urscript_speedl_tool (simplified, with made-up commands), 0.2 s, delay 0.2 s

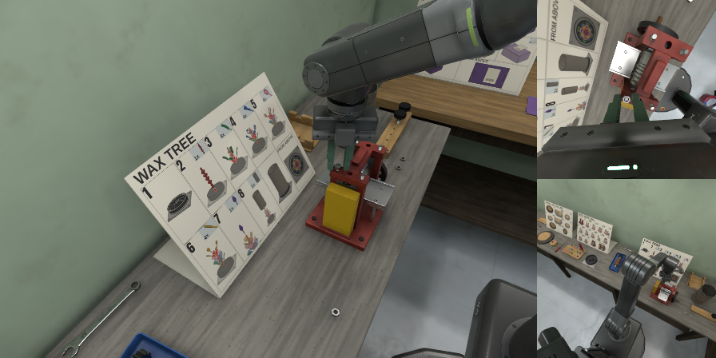R 119 443 500, 0 100 0, 99 0 -10, 20. Camera 626, -3 69 72, 100 5 0

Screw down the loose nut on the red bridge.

speedl(in_tool([0.001, -0.001, 0.000, 0.00, 0.00, -0.01]), a=5)
rq_move(208)
